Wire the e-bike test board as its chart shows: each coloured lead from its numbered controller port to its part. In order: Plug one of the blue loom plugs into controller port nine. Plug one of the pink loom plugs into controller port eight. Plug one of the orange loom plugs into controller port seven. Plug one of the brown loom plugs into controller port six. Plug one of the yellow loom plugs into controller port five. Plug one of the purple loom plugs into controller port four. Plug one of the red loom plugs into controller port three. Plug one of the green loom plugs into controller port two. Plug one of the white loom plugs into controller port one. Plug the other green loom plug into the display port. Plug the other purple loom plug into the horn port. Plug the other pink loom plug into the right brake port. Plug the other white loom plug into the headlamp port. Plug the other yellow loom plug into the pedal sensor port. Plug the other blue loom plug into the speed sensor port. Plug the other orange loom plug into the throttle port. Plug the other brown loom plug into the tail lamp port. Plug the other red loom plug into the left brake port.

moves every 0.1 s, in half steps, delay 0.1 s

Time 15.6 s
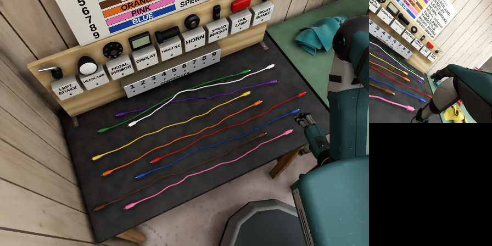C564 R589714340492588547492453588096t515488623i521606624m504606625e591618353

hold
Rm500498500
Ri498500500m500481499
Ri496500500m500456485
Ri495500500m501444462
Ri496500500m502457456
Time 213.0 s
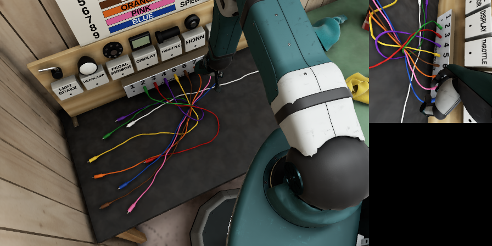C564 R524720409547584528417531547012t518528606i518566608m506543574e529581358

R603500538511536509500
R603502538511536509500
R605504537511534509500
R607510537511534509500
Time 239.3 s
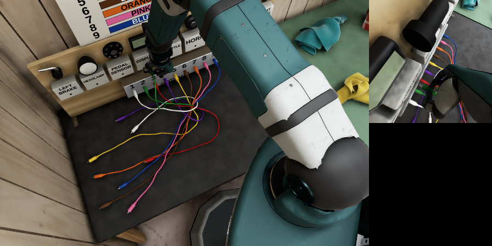C564 R464704398432574502572565524000t518535605i519556607m506545563e506572346

hold
Ri501493496
hold
R500500504504498502500
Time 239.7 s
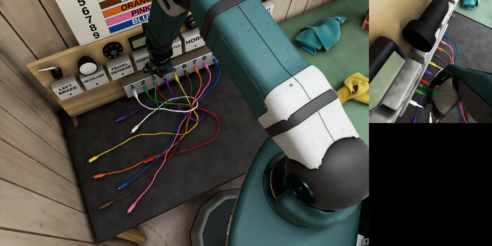C564 R464703398432573503572565525000t518535605i519556608m506545563e506572346

R497502508508494503500
R497502510510492505500
R497502510510492503500
R497500510506496502500
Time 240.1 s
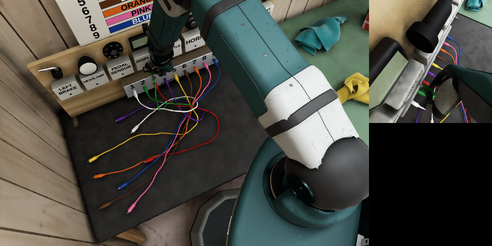C564 R464704400430572504569565531000t518535605i519556608m506545563e506573346

R495502508
R496506506
R498510502
R498508502
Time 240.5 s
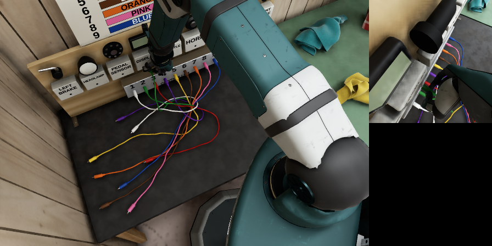C564 R463705401430571504568565533000t518535605i519556608m506545563e506574346

R500506502
R498500504498500498500
R498496506496498498500t501507496i502492496
R497494508496496496500t501509494i502490494
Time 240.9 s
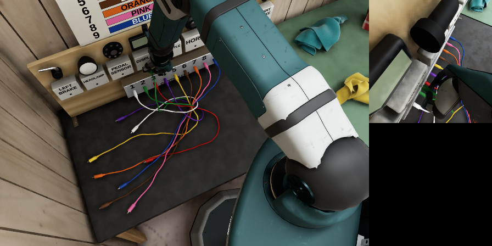C564 R463705401430572504569565532000t518535606i519556608m506545563e506575347

R497494508t502511493i502489493
R498494506498498498500t502513493i502487492
Rt503515491i503485491
R498498506500500500500t503516490i503484489
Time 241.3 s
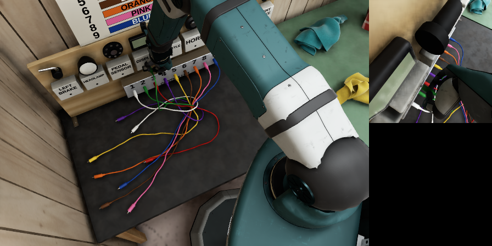C564 R463705401432573501569564532000t518535605i520556608m506545563e506575347

hold
Rt503519489i504482489
Ri504482489
R496498506
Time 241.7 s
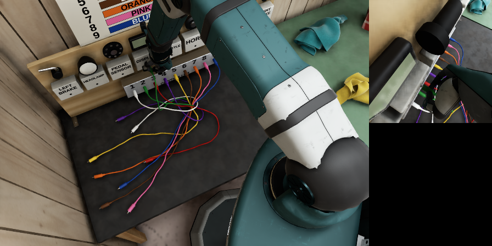C564 R463705402432573501569564532000t517535605i519556608m506545563e506575347

R495496510
R493496511
R491498515
R491498517
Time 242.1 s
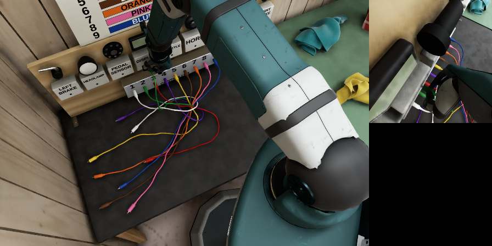C564 R463705402432573501569564532000t517536606i519556608m506545563e506576347

R490496519
R488496519
hold
hold
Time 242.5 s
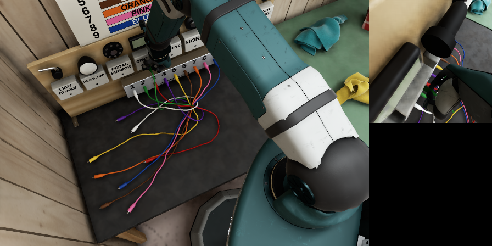C564 R462705403432573501569564532000t516536605i519556608m506545563e506577347

R495498508
R498498504
hold
Rt504514492i503486492
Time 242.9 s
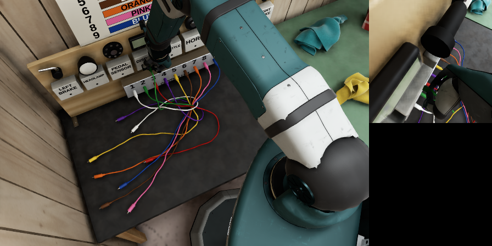C564 R462705403432573501569564532000t516536606i519556608m506545563e506576347

Rt501505498i501495498
Rt500499500i500501500
Rt500497500i500503500
Rt500495500i500505499
Rt500490501i499510499m500499505
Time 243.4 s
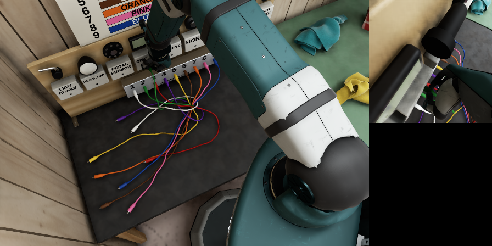C564 R462704404432573501569564532003t516534606i518558609m506545563e506576347

Rt500492501m500498507
Rt501497500i499505500m500498508
R502496500t501501500m500500506
R512482495500502500500i500499500m500501505
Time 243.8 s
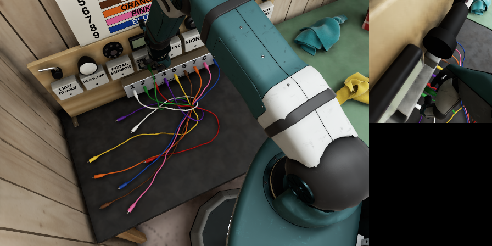C564 R462704404432573501569564532014t517526606i517567608m506542570e506576347

R525464486
R534444473500502500500
R535434461
R522438454504492500500
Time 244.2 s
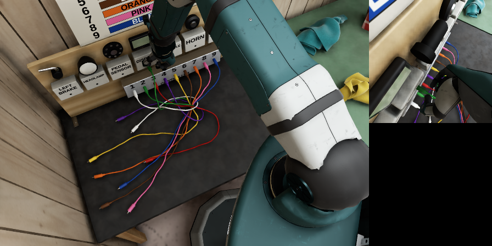C564 R467696400431573502570564532013t517527606i517566608m506544574e508568345

R508450452508480499500
R491472461512470499500
R480492472514468499500
R472506480514466499500
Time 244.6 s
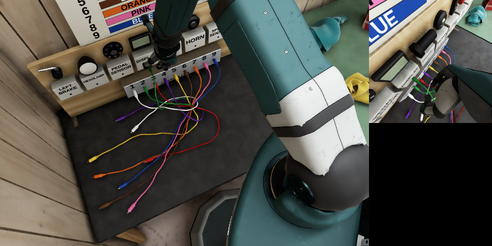C564 R468687391432573497564562546013t517527606i517566608m507544574e511556340

R469510483516466499500
R469512485516466499500
R469512485516466497500
R469514485516466497500
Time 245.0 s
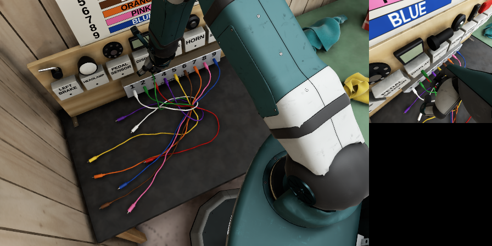C564 R462689388434575489550555567013t517527606i517566608m506544574e508557339

R469516485518468497500
R467520485518468497500
R469524485518468497500
R469530485518468497500
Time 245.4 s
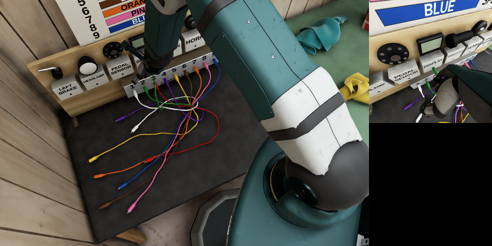C564 R456693385440578483533544583013t517527606i517566608m507544574e504560338

R469534485520468498500
R469538485520470498500
R469540485520470498500
R467542485520470496500
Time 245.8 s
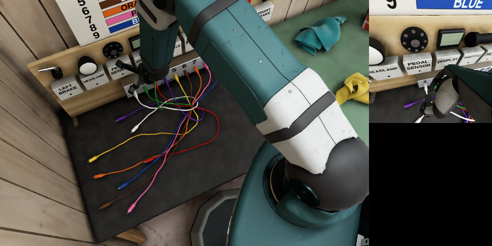C564 R450700382446582481514531594013t517527606i517566608m507544574e499568339

R469544485520470496500
R469546485520470496500
R467550483522470496500
R467558485522470496500
